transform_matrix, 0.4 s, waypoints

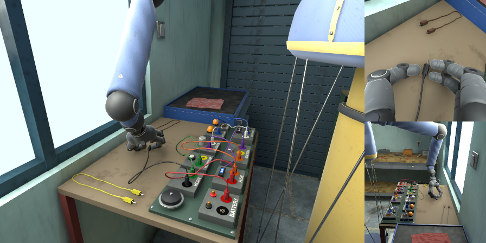R 657 -267 18, -13 -69 -71, -97 -7 25, 18, tips 0 -21 159, 15 20 160, -15 19 160. Base. Camera 600 581 453, -10 -93 -36, -99 10 1
matrix: 0.222 -0.966 -0.130 0.657 -0.721 -0.073 -0.689 -0.267 0.656 0.247 -0.713 0.018; gripper: 0.018; thumb: 0.000 -0.021 0.159; index: 0.015 0.020 0.160; middle: -0.015 0.019 0.160
base: 0.000 0.000 0.000

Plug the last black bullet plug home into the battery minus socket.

matrix: 0.222 -0.967 -0.128 0.656 -0.721 -0.075 -0.688 -0.268 0.656 0.245 -0.714 0.011; gripper: 0.016; thumb: 0.000 -0.019 0.159; index: 0.015 0.018 0.160; middle: -0.015 0.017 0.160
